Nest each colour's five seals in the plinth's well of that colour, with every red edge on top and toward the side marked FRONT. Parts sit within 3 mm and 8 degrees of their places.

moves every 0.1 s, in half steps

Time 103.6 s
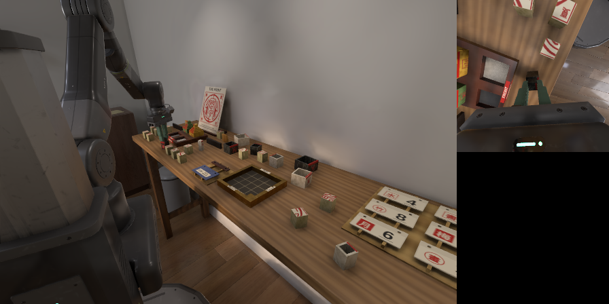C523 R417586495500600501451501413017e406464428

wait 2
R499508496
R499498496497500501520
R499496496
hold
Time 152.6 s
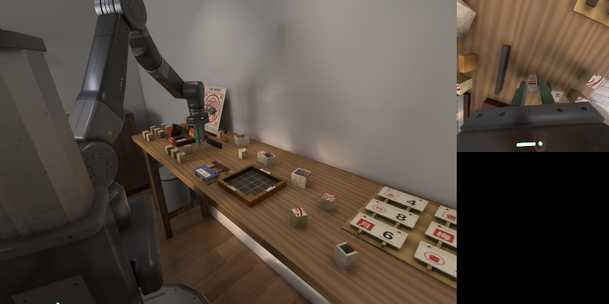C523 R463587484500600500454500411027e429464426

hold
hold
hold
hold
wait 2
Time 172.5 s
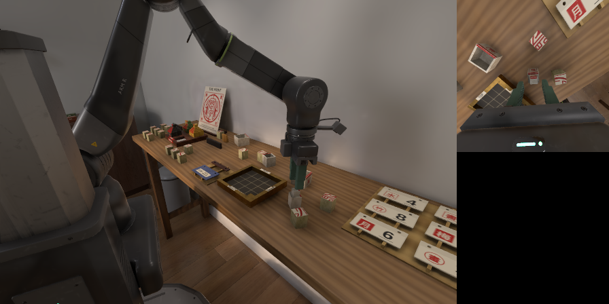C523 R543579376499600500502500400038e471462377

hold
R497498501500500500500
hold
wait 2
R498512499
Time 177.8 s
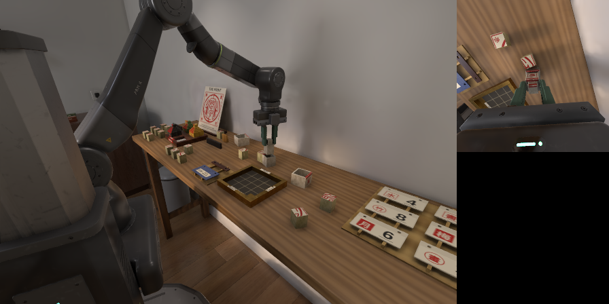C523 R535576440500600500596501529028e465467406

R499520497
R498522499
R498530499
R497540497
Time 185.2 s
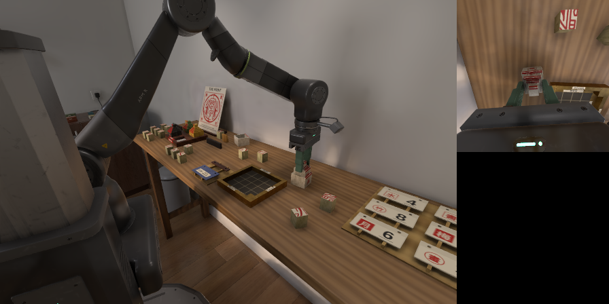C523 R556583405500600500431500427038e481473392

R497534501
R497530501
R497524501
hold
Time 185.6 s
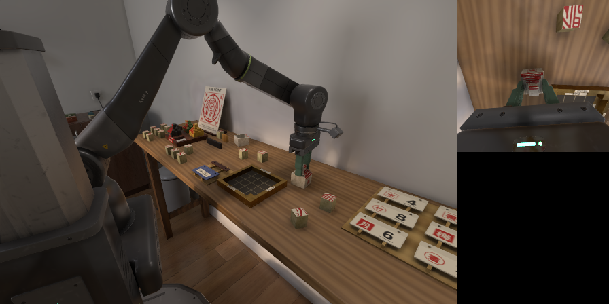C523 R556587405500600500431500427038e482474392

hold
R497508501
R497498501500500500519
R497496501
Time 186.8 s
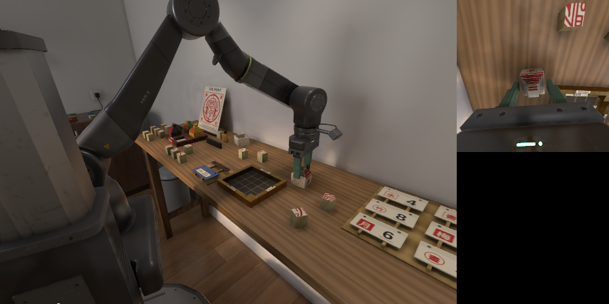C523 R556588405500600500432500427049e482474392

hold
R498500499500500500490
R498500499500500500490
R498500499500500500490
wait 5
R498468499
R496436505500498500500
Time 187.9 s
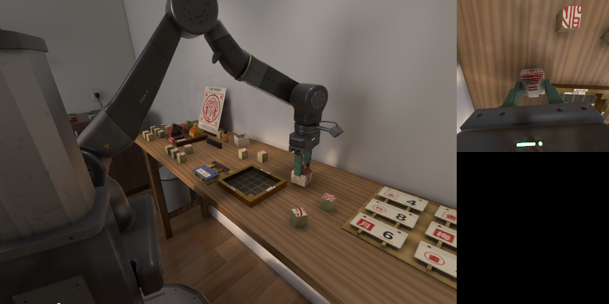C523 R556584405499600500432499427048e481474392

R483420534501490498500
R469426568501478498500
R459452596500470500500
R454480611500466500500
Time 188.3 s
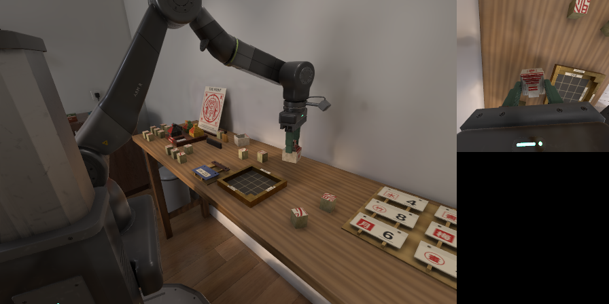C523 R550572417500600500443500418048e473468395

R452494617500464500500
R450496616500462500500
R449498613500462500500
R451498614502464501500
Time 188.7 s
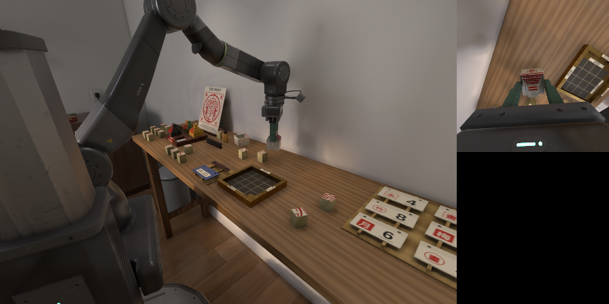C523 R539571446500600499472499404048e467469407

R451498614502464501500
R451498614500464500500
R451496614500464500500
R449498613502464501500
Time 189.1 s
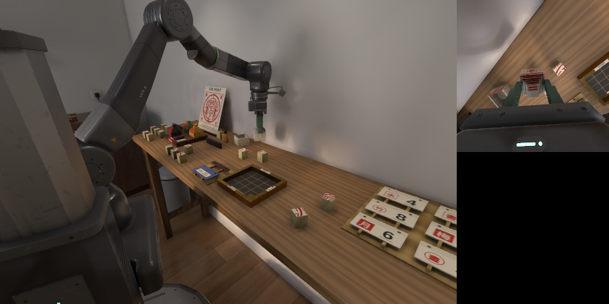C523 R528571472500600499499499400048e462473419

R451498612502464501500
R453498608500464500500
R458496593500470500500
R467496573503476499500
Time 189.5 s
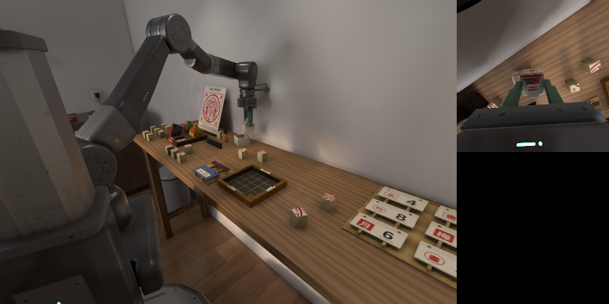C523 R519572494500600499523499403048e458481431

R479496548503484499500
R486498527502490501500
R494496511
R497496501
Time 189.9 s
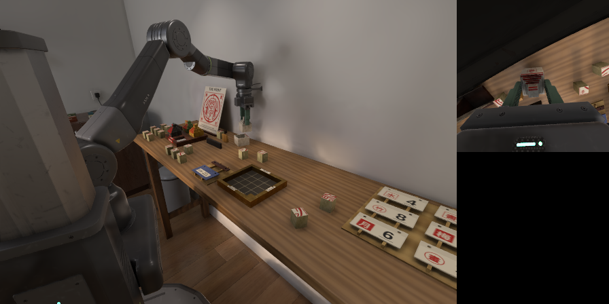C523 R516572500500600500530500405048e456484435

hold
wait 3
R501494496
hold
hold
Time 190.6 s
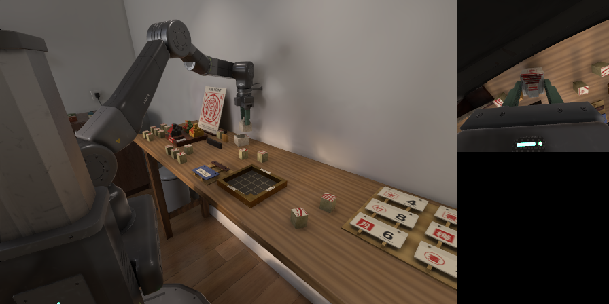C523 R517571500500600500530500405048e457484435

hold
hold
hold
R499496496
hold
R499496497
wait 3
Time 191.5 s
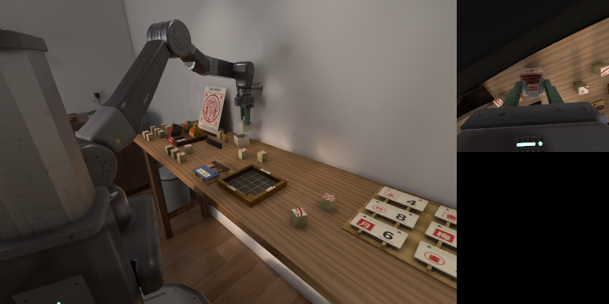C523 R517572500500600500530500405048e457484435

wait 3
R480510491
R465524485
R471524487
R487520493
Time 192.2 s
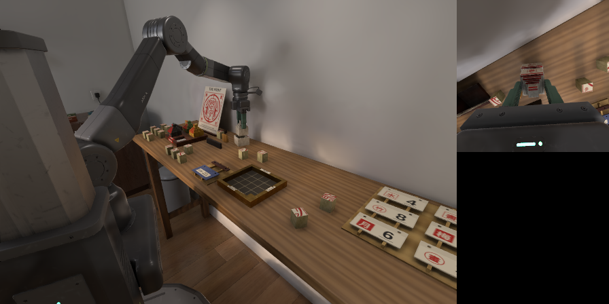C523 R512576498500600500530500405048e454481434

R497520497
R498522499
R499528497
R499538497
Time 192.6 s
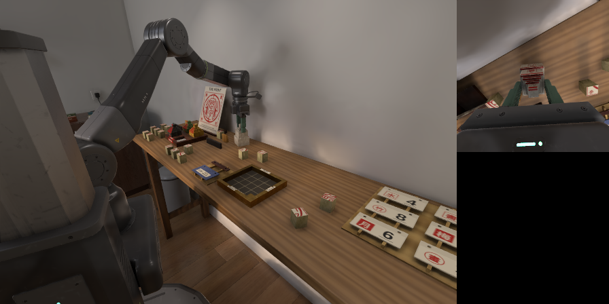C523 R511581498500600500530500405048e455483436

R499540497
R499536497
R499530497
R499526497
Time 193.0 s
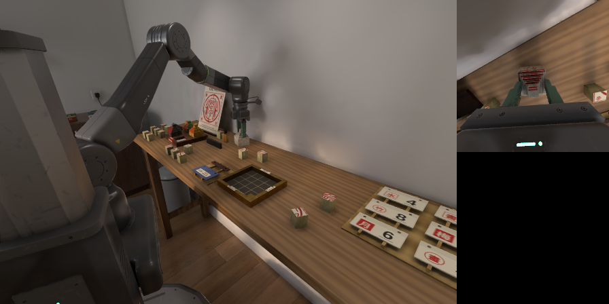C523 R512587498500600501530500405048e456485437

hold
R499518497
hold
hold
R499506497
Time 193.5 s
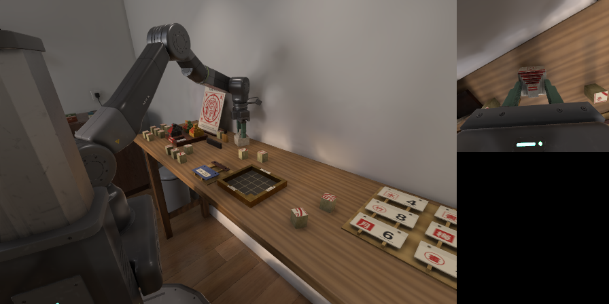C523 R512587498500600501530500405048e456486437

R499498497498500499519
R499496497
hold
hold
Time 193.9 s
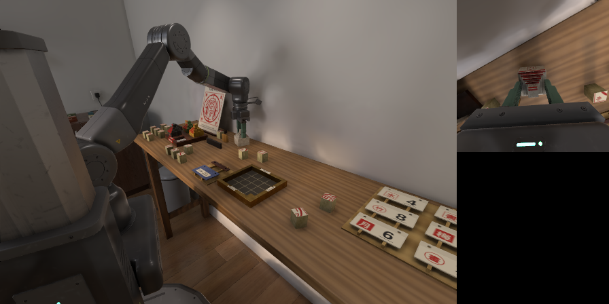C523 R512587498500600500530500405053e456485437

hold
hold
R499500497
R497514497
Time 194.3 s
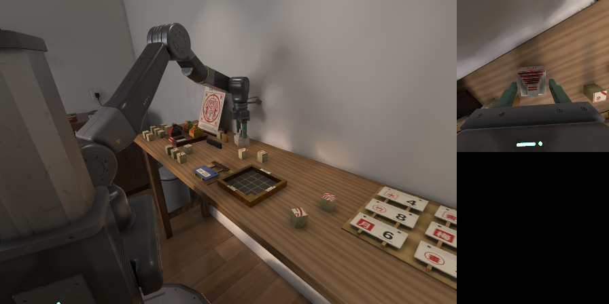C523 R512587498500600500530500405067e456485437

R497528497
R498520499
hold
R499498497
R499500497500500500460
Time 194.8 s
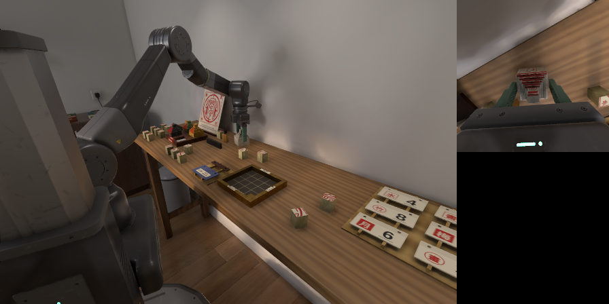C523 R511590498500600500530499405067e456487438

R499498497500500500460
R499498497502500501460
hold
R499498497500500500500
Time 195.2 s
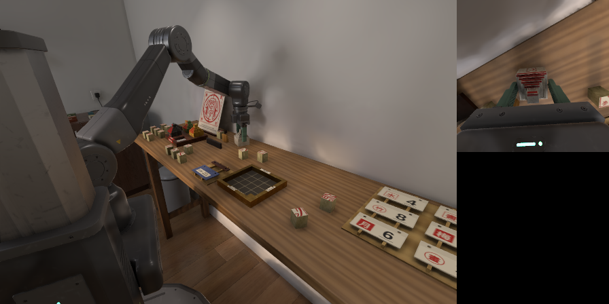C523 R511591498500600500530500405064e456487438

R499498497500500500460
R499498497500500500490
R499498497500500500490
R499498497500500500490
hold
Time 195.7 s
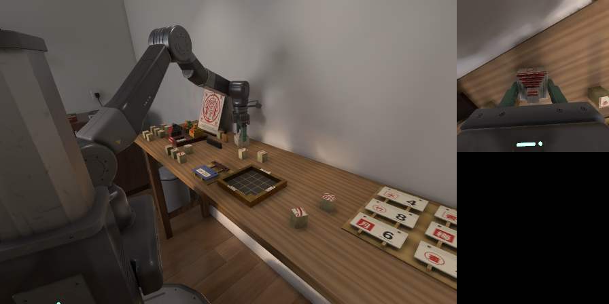C523 R511591498500600500530500405058e456487438

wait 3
R499468497
R496436499500496500500
R484412503500480500500
R467410503500460500500
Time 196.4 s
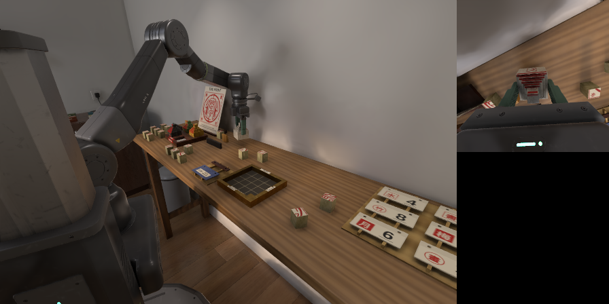C523 R510580498500600500536500407058e454482435

R456430505500446500500
R449456505500438500500
R447474506500434500500
R449476507500434500500
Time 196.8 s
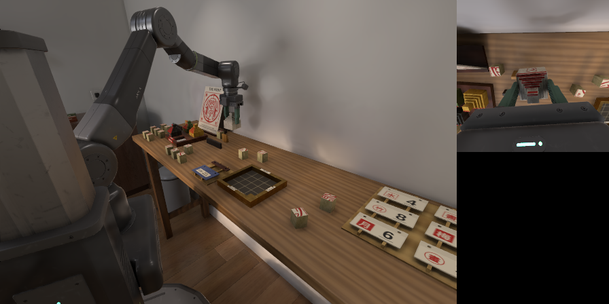C523 R500569500500600500573500432058e446475432

R447478506500434500500
R447480505500434500500
R447484505500434500500
R449486505500434500500
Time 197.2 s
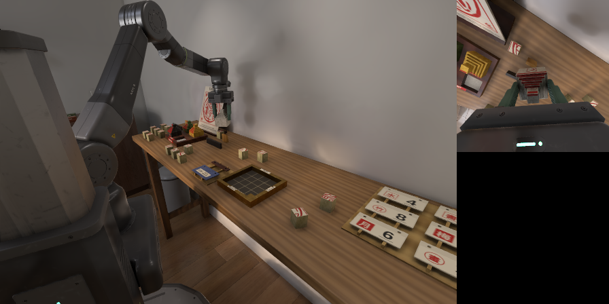C523 R488566502500600499597500476058e440471431

R447488506502434501500
R447490506502434501500
R447490506500434500500
R447494506500434500500
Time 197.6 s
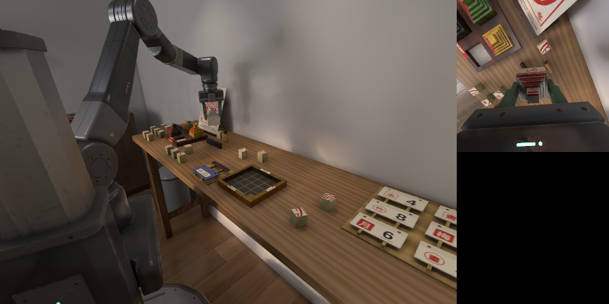C523 R477565504500600500596500526058e434469430

R447498506500434500500
R447500505500434500500
R447502505500436500500
R449504507500436500500
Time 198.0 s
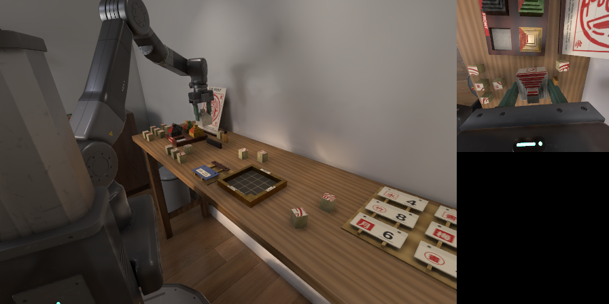C523 R465566506500600500572500569058e429467430

R447508506499434502500
R447510505499434502500
R447512505502434501500
R447514505502434501500
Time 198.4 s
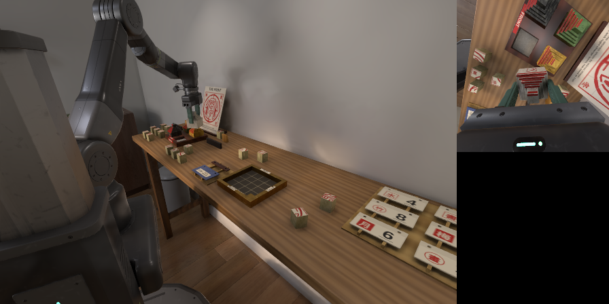C523 R454569508500600500529500596058e423467431

R447518506500434500500
R447520506500434500500
R449520505502434501500
R449518505502436501500
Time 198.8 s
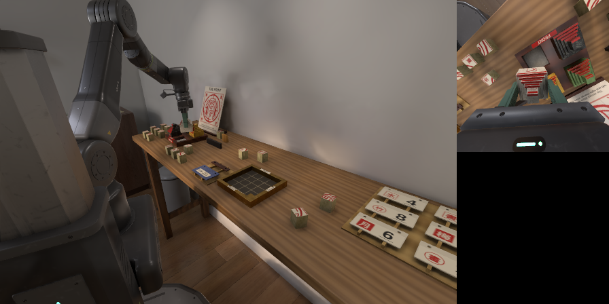C523 R442574509500600500479500598058e418468433

R456516505500446500500
R465512502500458500500
R477506500500470500500
R485502499500482500500
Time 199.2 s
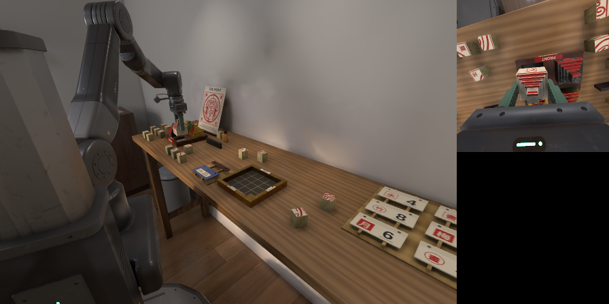C523 R435577511500600500448500585058e415469435

R494500500500492500500
hold
R499494497
hold
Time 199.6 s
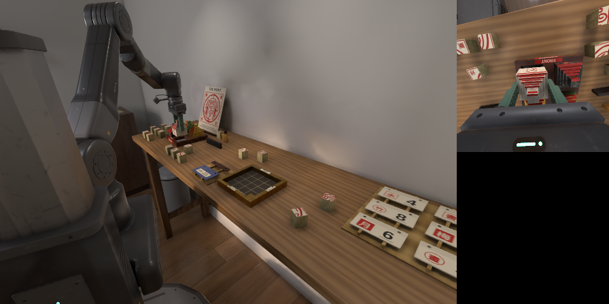C523 R434578511500600499445500583058e414470435

hold
R499496497
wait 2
R501510498500498500500
R501524498
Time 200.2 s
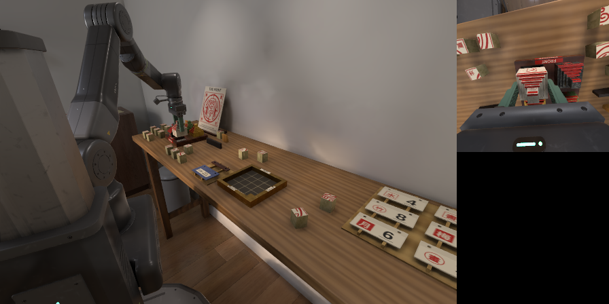C523 R434579511500600499444500583058e414470435

R501526498
R501518498
R501516498
R499518497
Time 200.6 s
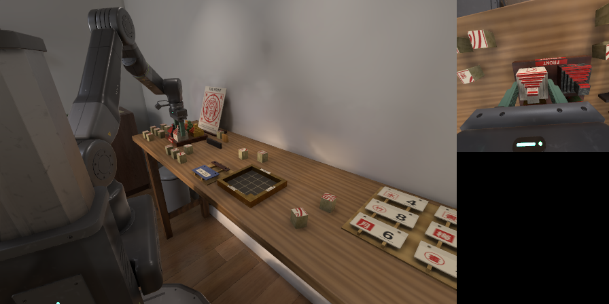C523 R434585511500600499444500583058e415473438

R498518499
R498520499
R498522499
R499524497
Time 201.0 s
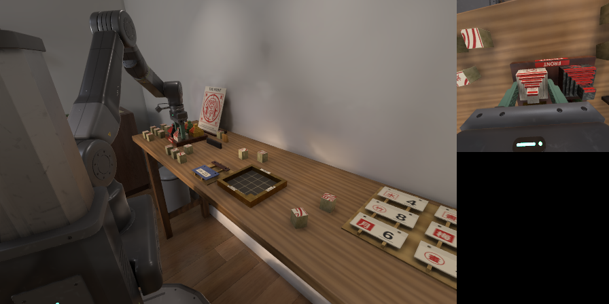C523 R434588511500600500444500583058e415474440

R499518497
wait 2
R499508497
R499500497500500500510
R499498497500500500509
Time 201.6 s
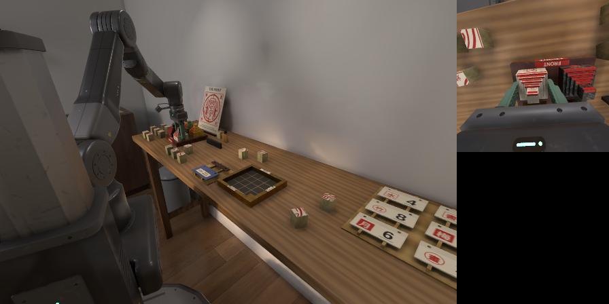C523 R434588511500600500444500583058e415474439

hold
hold
hold
hold
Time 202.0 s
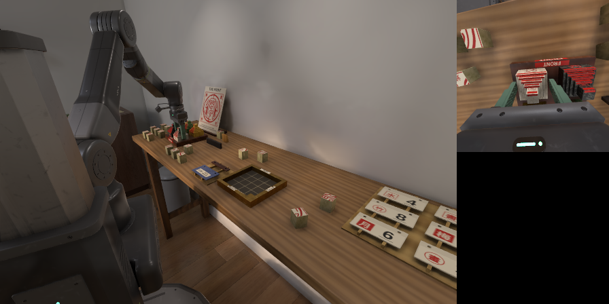C523 R434588511500600500444500583067e415474439

hold
hold
R499468497
R500436500
R502408505
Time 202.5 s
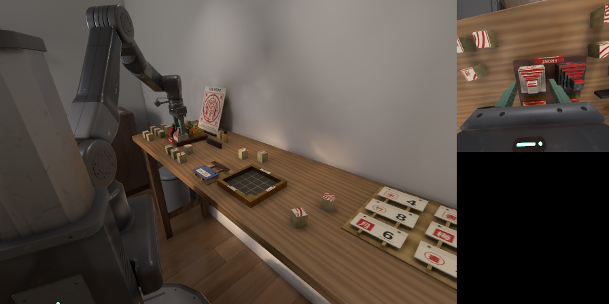C523 R434581511500600500444500583067e415471437

R505396515
R513398541
R521412561500500500533
R521430561
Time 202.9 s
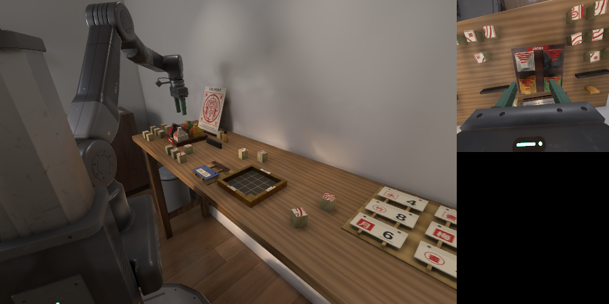C523 R438558521500600500444500583068e416470435

R515444546
R511460529
R507474517
R502488507
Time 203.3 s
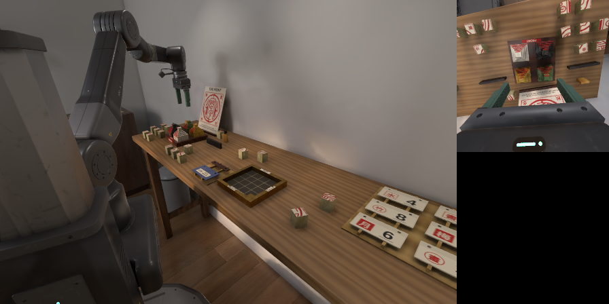C523 R440551527500600500444500583100e417474440

R499496502
hold
hold
hold
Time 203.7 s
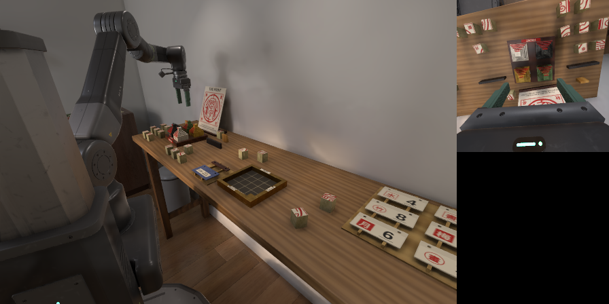C523 R440551528500600500444500583100e417475440

hold
hold
hold
hold
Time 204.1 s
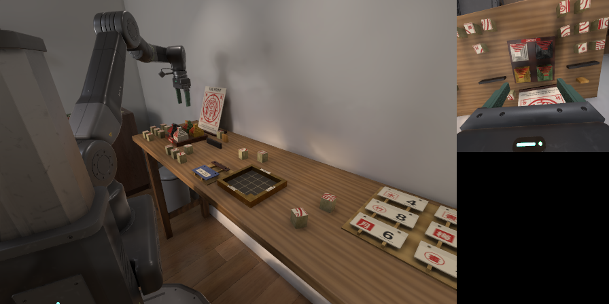C523 R440551528500600500444500583100e417475440

done
